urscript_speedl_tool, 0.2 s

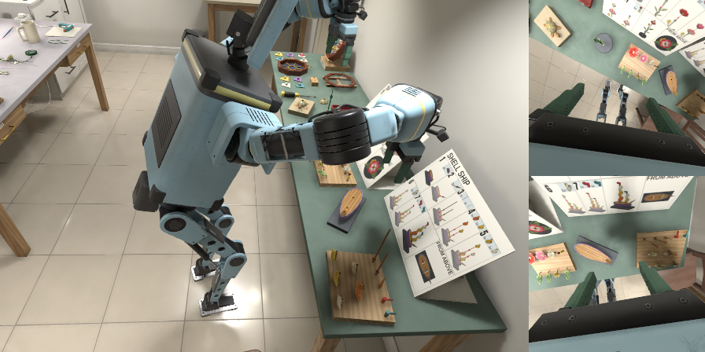R 417 582 714, 0 100 0, 10 0 -99, 76. L 300 447 1182, 0 100 0, 33 0 -94, 110. Base. Camera 890, 5 66 75, 100 -8 0

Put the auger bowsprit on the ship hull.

speedl(in_tool([0.075, 0.173, 0.118, 0.02, -0.01, 0.65]), a=5) # right
rq_move(130) # right
speedl(in_tool([0.000, 0.000, 0.000, 0.00, 0.00, 0.00]), a=5) # left
rq_move(0) # left
set_base([0.000, 0.000, 0.00])
